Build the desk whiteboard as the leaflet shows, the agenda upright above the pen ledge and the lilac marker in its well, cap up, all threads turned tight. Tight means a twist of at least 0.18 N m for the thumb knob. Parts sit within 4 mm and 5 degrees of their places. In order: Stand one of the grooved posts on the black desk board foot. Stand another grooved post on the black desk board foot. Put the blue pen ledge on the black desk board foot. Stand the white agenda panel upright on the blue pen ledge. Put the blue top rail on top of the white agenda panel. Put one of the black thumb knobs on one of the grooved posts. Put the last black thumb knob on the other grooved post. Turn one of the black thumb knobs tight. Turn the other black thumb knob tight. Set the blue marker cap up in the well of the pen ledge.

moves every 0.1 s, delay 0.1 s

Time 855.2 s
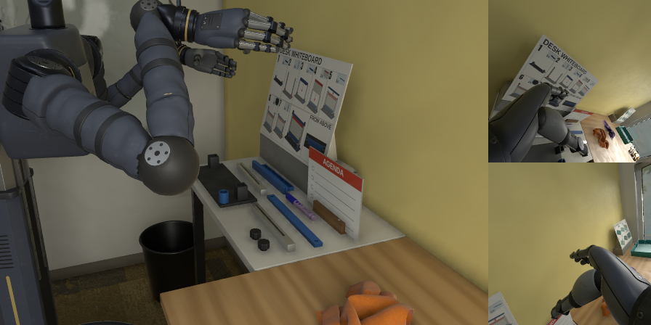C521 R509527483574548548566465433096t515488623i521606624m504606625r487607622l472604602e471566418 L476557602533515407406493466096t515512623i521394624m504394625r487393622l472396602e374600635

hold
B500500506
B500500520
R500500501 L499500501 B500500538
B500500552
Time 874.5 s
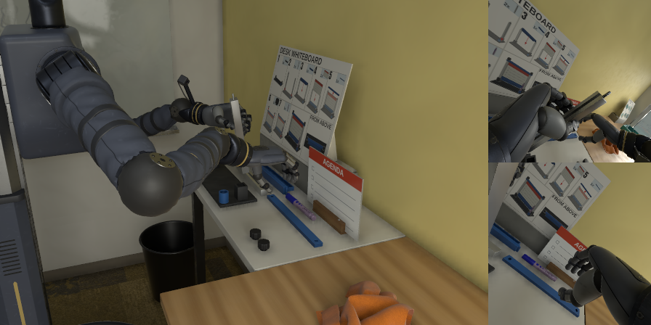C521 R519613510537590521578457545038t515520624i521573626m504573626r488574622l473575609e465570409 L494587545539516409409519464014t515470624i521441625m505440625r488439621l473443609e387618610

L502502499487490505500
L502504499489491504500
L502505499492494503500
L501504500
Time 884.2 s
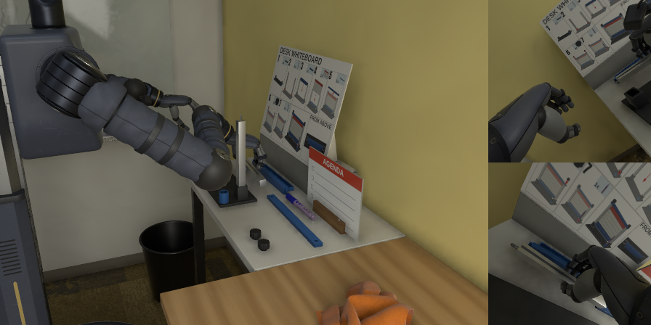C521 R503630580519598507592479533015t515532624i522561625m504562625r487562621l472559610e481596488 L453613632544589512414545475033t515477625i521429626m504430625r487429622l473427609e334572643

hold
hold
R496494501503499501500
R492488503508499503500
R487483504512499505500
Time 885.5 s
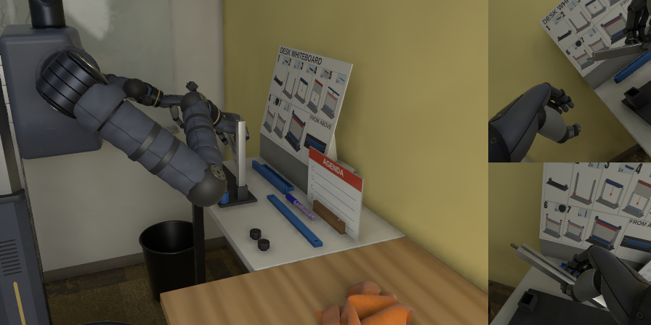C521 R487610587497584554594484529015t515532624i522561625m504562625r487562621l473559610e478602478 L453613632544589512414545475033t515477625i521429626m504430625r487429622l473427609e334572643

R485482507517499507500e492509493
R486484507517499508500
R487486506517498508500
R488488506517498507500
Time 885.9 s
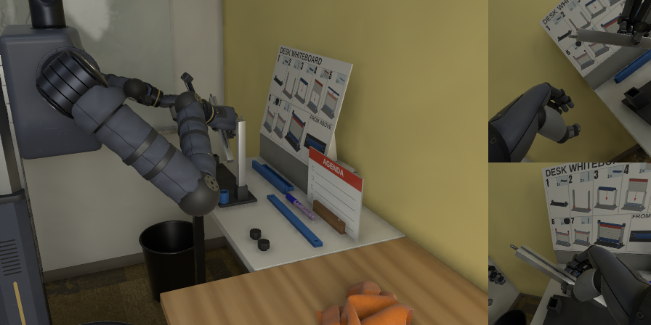C521 R480602591487567573595488528015t514532624i522561625m504562625r487562621l473559610e474606475 L453613632544589512414545475033t515477625i521429626m504430625r487429622l473427609e334572643

R490489507517498507500
R492492507517498507500
R494496507517498507500
R496500507517498507500e480514494
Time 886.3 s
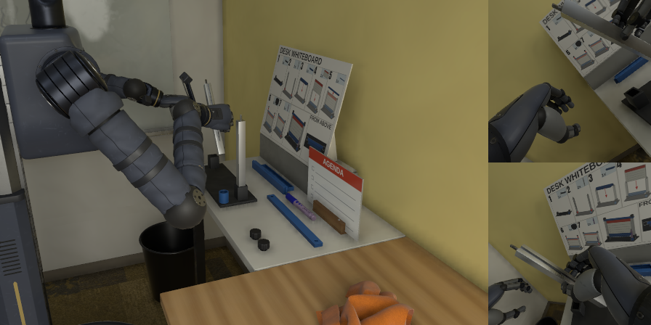C521 R475596594478545587596492528015t514532624i522561625m504562625r487562621l473559610e466613473 L453613632544589512414545475033t515477625i521429626m504430625r487429622l473427609e334572643

R498502507517498507500e479514496
R499504508517498508500e476514499
R500505508517499508500e473514503
R500506507515499506500
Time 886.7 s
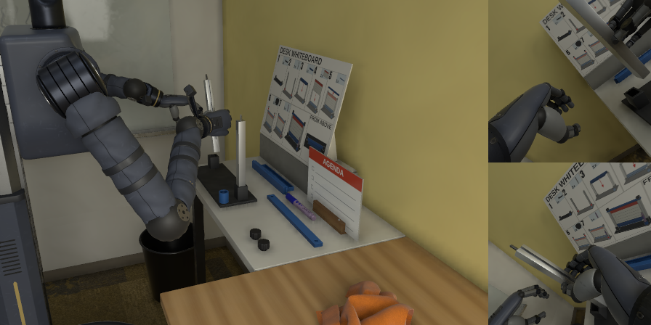C521 R473596598472518594595495530015t514532624i522561625m504562625r487562621l472559610e457619471 L453613632544589512414545475033t515477625i521429626m504430625r487429622l473427609e334572643

R500506506512499505500
R500505503507499503500
R500504500
hold
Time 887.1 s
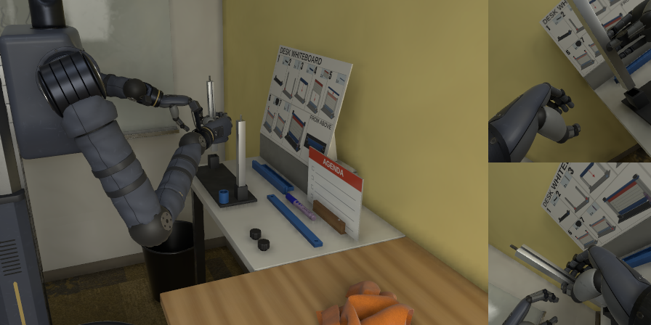C521 R473598601469499595595497531015t514532624i522561625m504562625r487562621l472559610e448623473 L453613632544589512414545475033t515477625i521429626m504430625r487429622l473427609e334572643

hold
hold
R499501500500502502500
R499502500499503503500t502518494
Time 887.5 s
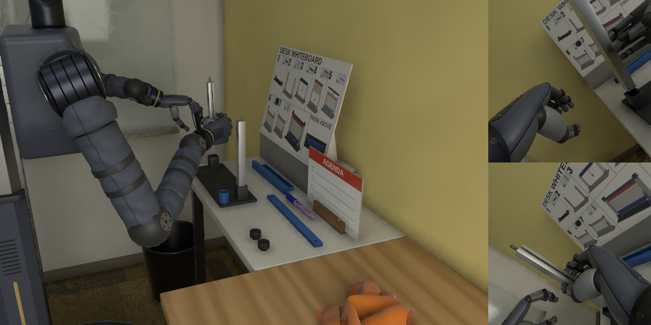C521 R473599600470499595595497530015t514532624i522561625m504562625r487562621l473559610e448623473 L453613632544589512414545475033t515477625i521429626m504430625r487429622l473427609e334572643

R499502500
R500501500
hold
hold
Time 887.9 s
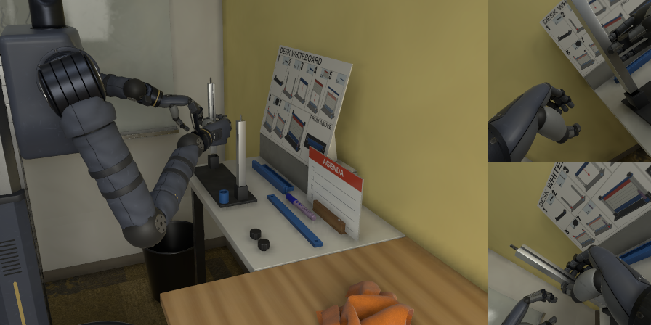C521 R473600601472499596596500528015t514532624i522561625m504562625r487562621l472559610e445624474 L453613632544589512414545475033t515477625i521429626m504430625r487429622l473427609e334572643

hold
R500502499501500500500
R500505499
hold
R500502500
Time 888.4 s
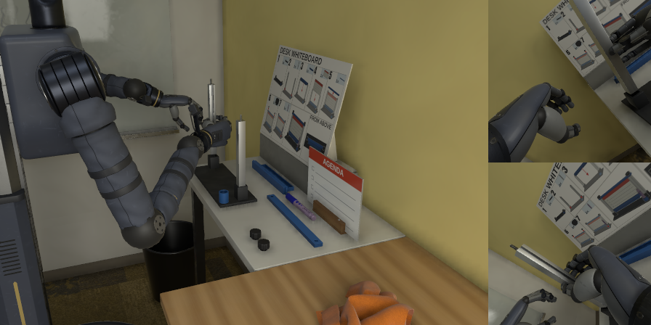C521 R473601600472499596596500528015t514532624i522561625m504562625r487562621l472559610e444624473 L453613632544589512414545475033t515477625i521429626m504430625r487429622l473427609e334572643

R500503500
R499505500
R499506500
R500507500
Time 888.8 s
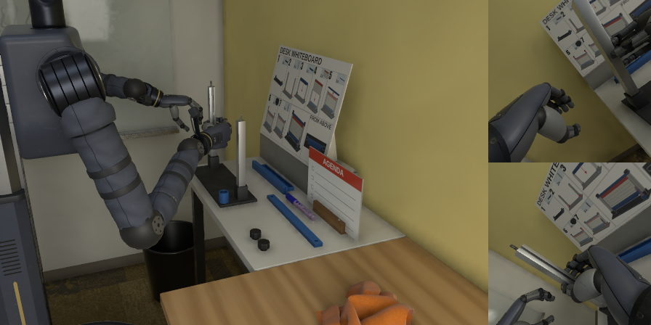C521 R473602601472498596596500528015t514532624i522561625m504562625r487562621l473559610e443625473 L453613632544589512414545475033t515477625i521429626m504430625r487429622l473427609e334572643

R500506499
R500504499
R500502500
hold
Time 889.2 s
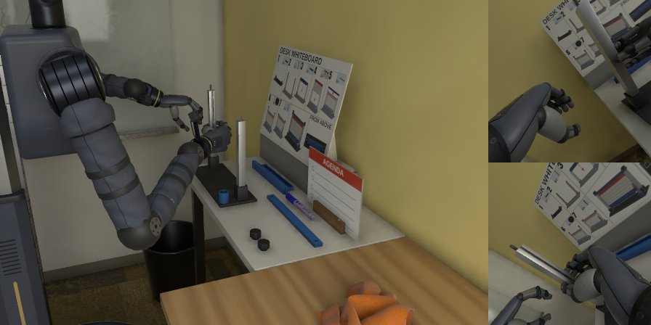C521 R473605600472498596596500528015t514532624i522561625m504562625r487562621l472559610e442625473 L453613632544589512414545475033t515477625i521429626m504430625r487429622l473427609e334572643

hold
hold
R500506499
R500513499
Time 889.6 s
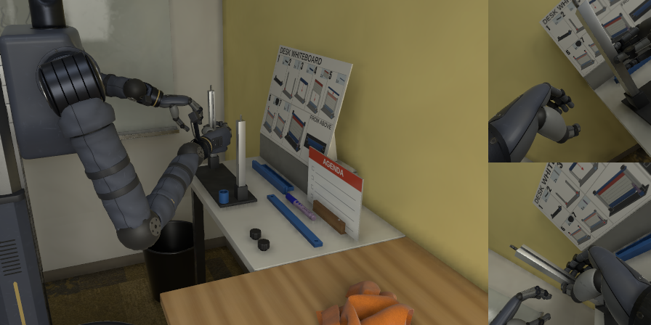C521 R473605601472498596596499528015t514532624i522561625m504562625r487562621l473559610e442625473 L453613632544589512414545475033t515477625i521429626m504430625r487429622l473427609e334572643

R500516500500499501500
R500514500
R500509500
hold
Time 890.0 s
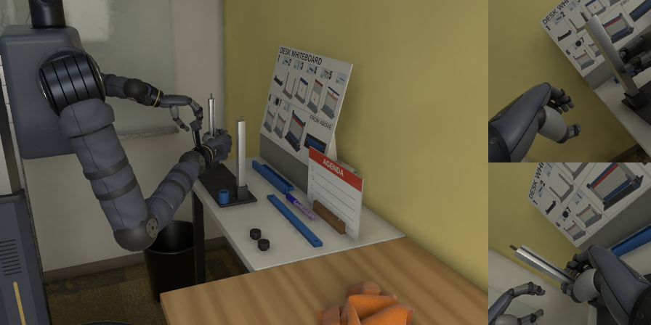C521 R473612600471498596596500529015t514532624i522561625m504562625r487562621l472559610e440626473 L453613632544589512414545475033t515477625i521429626m504430625r487429622l473427609e334572643

hold
Rt502514496i499491497m501497499 Lt500499500i500501500r500503500l500502500
Rt501505499i499497499m500499500r500499500 Lt500494499i500503500m500501500
R500500499t500499500i500501500m500501500r500501500l500501500 Lt500498500i500502500m500502500r500502500
Rt500498500i501502500m500502500r500502500l500503500 Lt500494499i500503499
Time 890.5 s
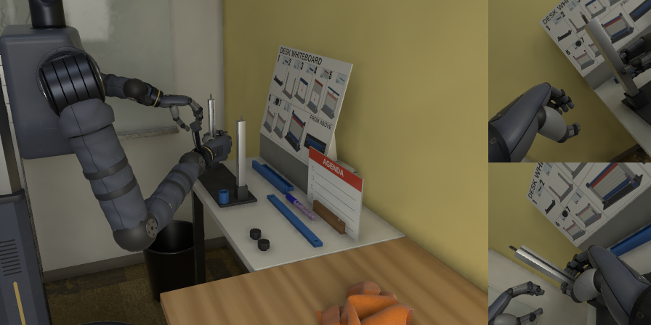C521 R473612601471498596596500529016t514531624i521562626m504562625r487563621l473559610e440626473 L453613632544589512414545475028t515474624i521431626m504430625r487431622l473429609e334572643

Rt500497500i501503500m500503500r500504500l500504500 Lt500501500i500501500
Rt500496500i500504500m500504500r500505500l500505500
R500500500t501494500i500507500m500506500r500506500l500511500 Li500499500
Ri499506500l500511500
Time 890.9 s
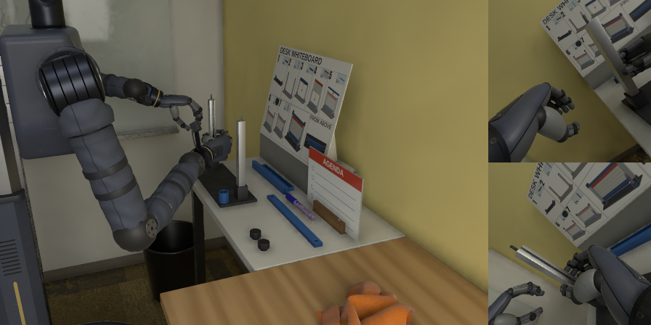C521 R473612600471498596596500529025t514527624i522566626m504566625r487568621l473564610e440626472 L453613632544589512414545475027t515474624i521432625m504431625r487431622l473429609e334572643

hold
Rr500501500
Rm500501500
hold
R501500498 L501498500
R503500491 L504490501
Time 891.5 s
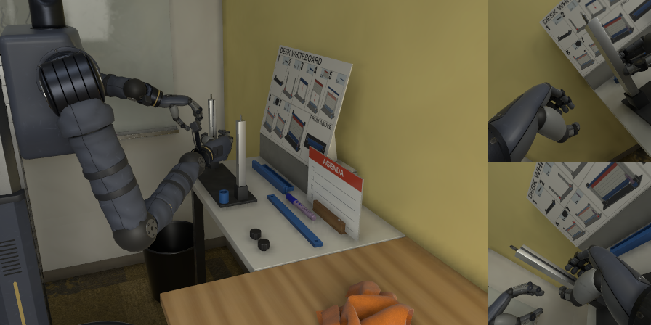C521 R473612600471498596596500529033t515523624i521571626m504571625r487571621l473574610e440626472 L453613632544589512414545475028t515474624i521432625m504432625r487431622l473429609e334572644

R505498483 L509480502
R508490476498501498500 L515467503
R510480474495503495500 L519458505501499500500
R510467480491505492500e525489483 L521455505501498500500
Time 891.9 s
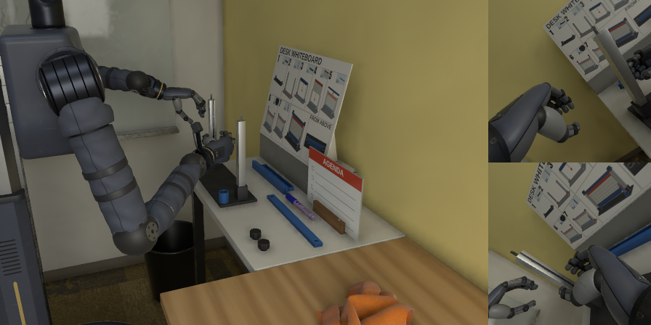C521 R475610594472500596596500528033t515523624i521571626m504571625r487571621l473574610e442625466 L457604633544589512414545475028t515474624i521432625m504432625r487431622l473429609e338568647

R509458487488505490500e535485492 L523456504
R510454490487505489500e539482500 L528460498499499500500
R510456490487505489500e539479504 L533465491499499500500
R511459487487505489500e540475503 L538474481500499500500
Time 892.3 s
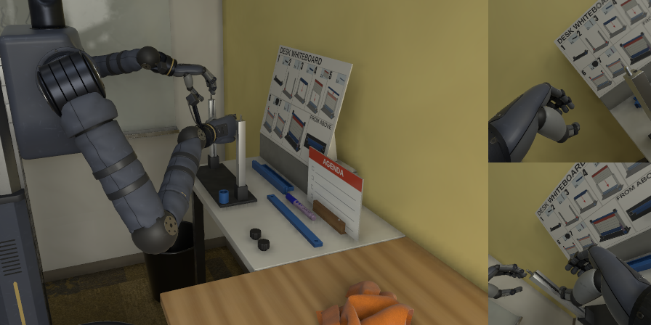C521 R480594587481519596597490522033t515523624i521571626m504571625r487571621l473574610e455619462 L467586634543589513415545473028t515474624i521432625m504432625r487431622l473429609e352573650

R512463483486504489500e540471500 L540483474501498500500
R513468480486502489500e538469496 L539491469501498500500
R514471478486501489500 L538498467500498500500
R515475476485500489500 L537504467
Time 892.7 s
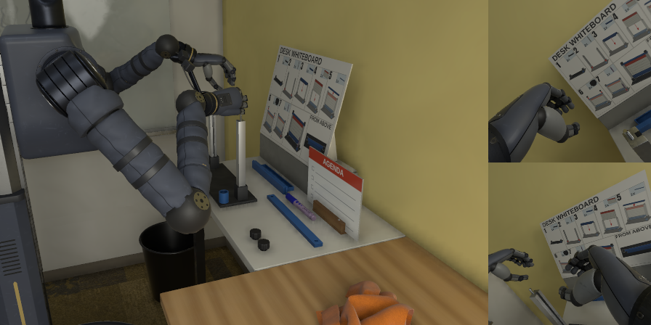C521 R486579579492541591596478519033t515523624i521571626m504571625r487571621l473574610e472607462 L484578624542590514415544471028t515474624i521432625m504432625r487431622l473429609e382584646

R516478474485500490500 L536508466500498500500
R517481472485500490500 L534513466
R518484470486499490500 L532517466500499500500
R519488469486498490500e512464469 L529522467500498500500e527510475
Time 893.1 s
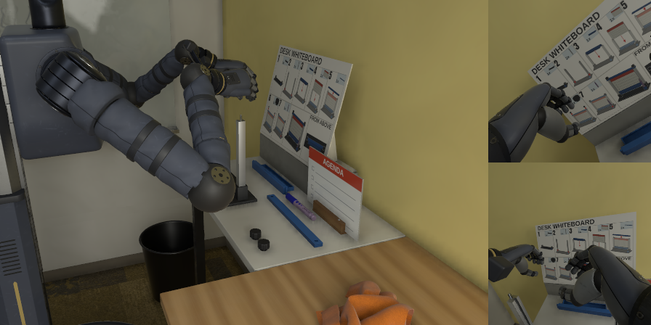C521 R493570567500561579591467525033t515523624i521571626m504571625r487571621l473574610e484591455 L500581609541590515415543469028t515474624i521432625m504432625r487431622l473429609e404590636

R519491468485497490500 L525528468
R519496467485497490500 L518535473500499500500
R520500466485496490500 L511542477500499500500
R521505465485495490500 L504546483500499500500
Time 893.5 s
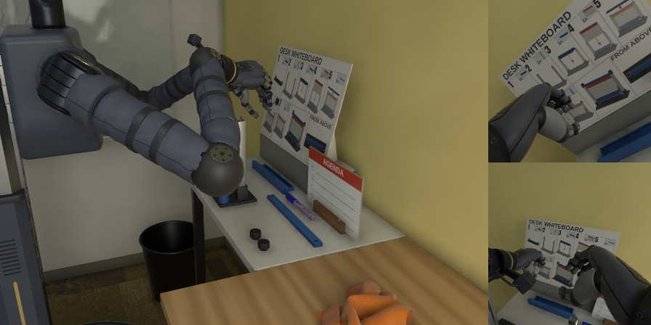C521 R502567553509576564584460536033t515523624i521571626m504571625r487571621l473574610e487577441 L512594596540590516416543467028t515474624i521432625m504432625r487431622l473429609e413596625

R522509464486495491500 L498548487500499499500e487519490
R523514463486495491500 L495549490500499499500e484518492
R524517462486494491500 L494547492500499500500e484517491
R523519461486494492500 L495538493e488513492
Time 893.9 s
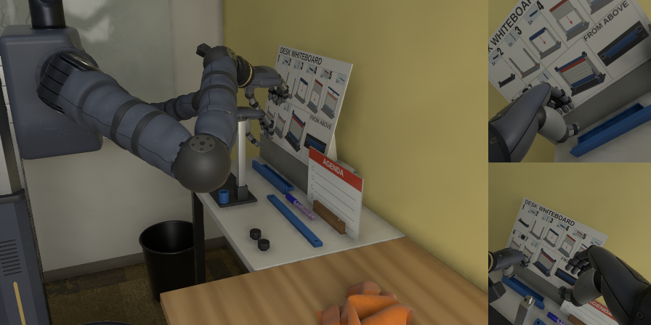C521 R513571536517587546575458551033t515523624i521571626m504571625r487571621l473574610e482568425 L512615589540590517417543466028t515474624i521432625m504432625r487431622l473429609e409604619

R522519462487495492500 L496527494
R518516470489495494500 L498514497
R513511479492496496500 L499505500
R507506490496498497500
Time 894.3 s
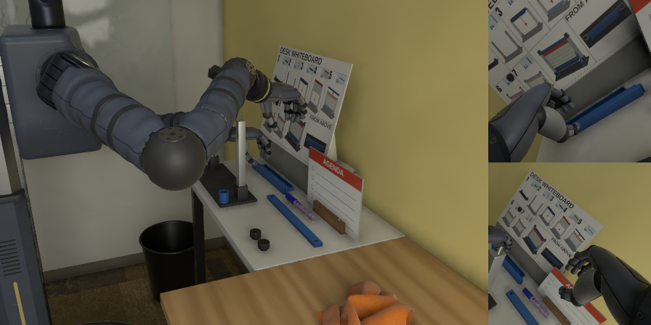C521 R522579520524592531565461565033t515523624i521571626m504571625r487571621l473574610e473561413 L510627587539590517417543466028t515474624i521432625m504432625r487431622l473429609e405609616

R502502497
L500499500
hold
hold
hold
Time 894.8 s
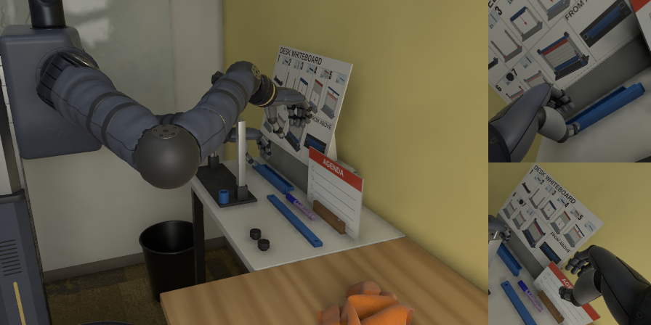C521 R524581517525593528563462568033t515523624i521571626m504571625r487571621l473574610e472560411 L510627587539590517417543465028t515474624i521432625m504432625r487431622l473429609e405609616

L505512502497499504500
L510524504496499508500
L510525503497500506500
L506519503499500503500
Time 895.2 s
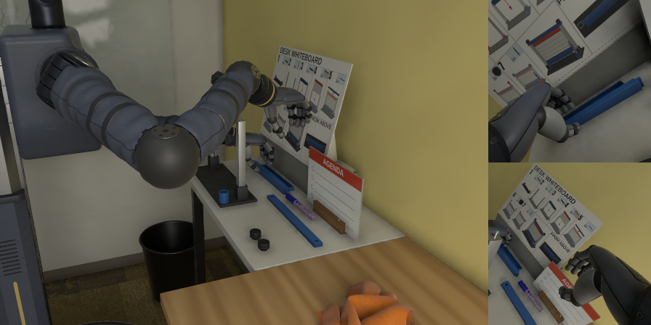C521 R524580517525593528563462568033t515523624i521571626m504571625r487571621l473574610e472560411 L513634588533593514414536463028t515474624i521432625m504432625r487431622l473429609e406609615

L502510501
hold
hold
hold
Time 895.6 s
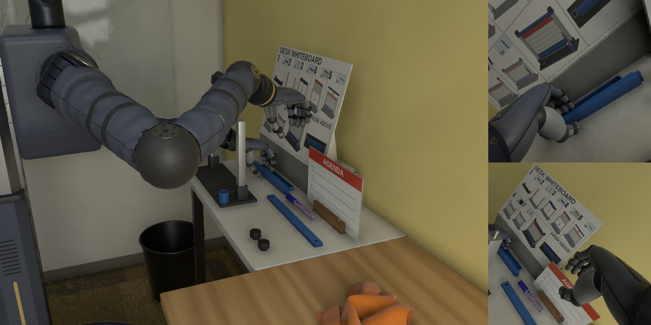C521 R524580517525593528563462568033t515523624i521571626m504571625r487571621l473574610e472560411 L514638588531594513414534463027t515473624i521432625m504432625r487431622l473429609e407609613

Lt500498500i500503500m500504500r500504500l500504500
Lt500497500i500504500m500505500r500505500l500505500
Lt500497500i500504500m500505500r500505500l500505500
Lt500497500i500504500m500505500r500505500l500504500
Lt500497500i500504500m500505500r500505500l500504500
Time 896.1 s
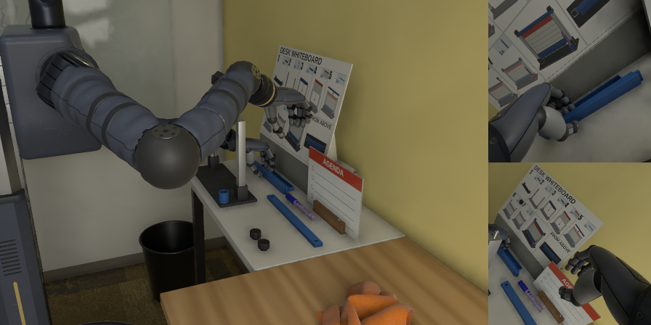C521 R524581517525593528563462568033t515523624i521571626m504571625r487571621l473574610e472560411 L514638588531594513414534463019t515470624i521436625m504437625r487437622l473434609e407609613

Li500504500m500505500r500505500l500504500
Lt500497500i500504500m500505500r500503500l500504500
Lt500502500i500504500m500501500r500500499l500504500
Li500504500l500504500
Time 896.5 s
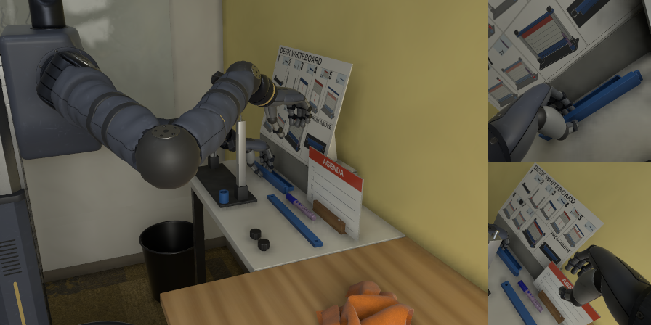C521 R524580517525593528563462568033t515523624i521571626m504571625r487571621l473574610e472560411 L514638588531594514414534463013t515469624i521441625m504442626r487441622l473439609e407609613

Lr500499500l500504500
Lt501488497i500504498m501504498r500501500l500504500
Lt502478493i499509496m501507497
L500499500t503471489i499513494m500508496r500503499
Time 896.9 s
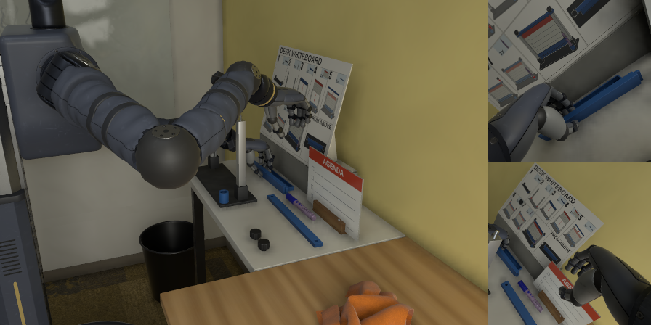C521 R524581517525593528563462568033t515523624i521571626m504571625r487571621l473574610e472560411 L514638588531594514414534463010t515468624i521443625m504442625r487440621l473445609e407609613

L500495500t503474490m500509497
L500489500i500514494r501503499
L500481501t502475490e505493506
L500476501m501508496
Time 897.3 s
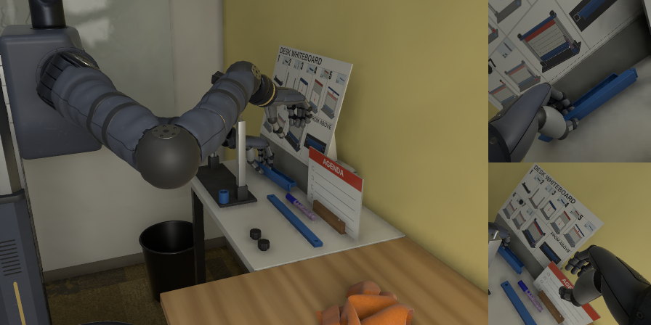C521 R524581517525593528563462568033t515523624i521571626m504571625r487571621l473574610e472560411 L514635588531594513414534463009t516467624i521443625m504443625r488442621l473445609e407609614

L500483500r500501500
L500494499
hold
hold
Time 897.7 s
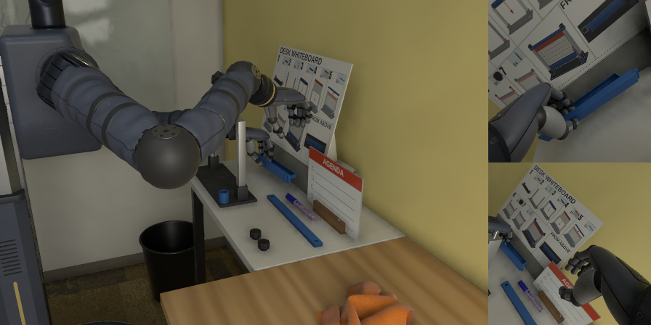C521 R524581517525593528563462568033t515523624i521571626m504571625r487571621l473574610e472560411 L514629588531594514414534463009t516467624i522443625m504444625r488443621l473445609e409607615

R492497506499497500500r500501500 L497489501500503500500
R483494513499492500500 L493476502500506500500
R473491520499488500500 L489462504500509501500
R466489525498485501500 L486454503500512501500e499479526
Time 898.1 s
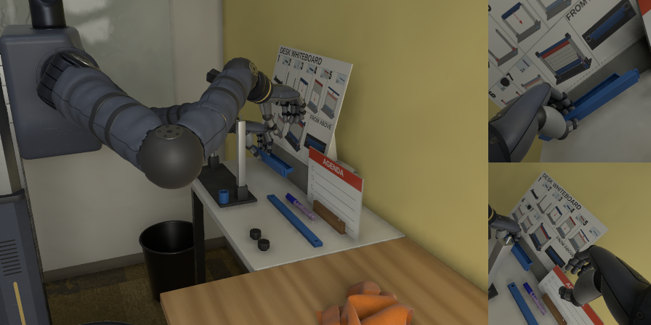C521 R519579521523593529557463573033t515523624i521571626m504571625r487572621l473574610e473561413 L512622589532594512411534468009t516467624i522443625m504444625r488443621l473445609e409605618

R464487527498483501500 L485449504500513501500
R464487528498483500500 L485449504500514502500
R464488528498483500500e518500521 L484451502501516502500
R464488527498483501500 L483454502501517502500
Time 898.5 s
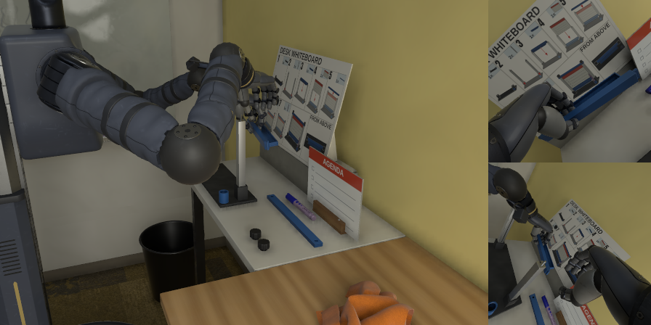C521 R503573533515594531537465586033t515523624i521571626m504571625r487572621l473574610e479562419 L505600590532595506406532488009t516467624i522443625m504444625r488443621l473445609e408595629

R464487527498483501500 L483461501500518502500
R464488528498483501500 L483468500500519502500
R464488528498483500500 L484474500500519502500
R464488528499483500500 L484479500500518502500
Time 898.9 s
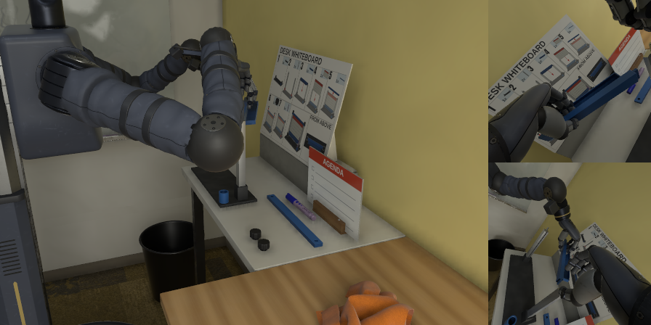C521 R487568545506595531514469594033t515523624i521571626m504571625r487572621l473574610e488562432 L498584590530595499406530514009t516467624i522443625m504444625r488443621l473445609e406585638

R464488528499483501500 L484484499500518502500
R464488527498484501500 L485487498500519502500
R465489528498484500500 L485490497500519502500
R466490529498483501500 L485492498500518502500
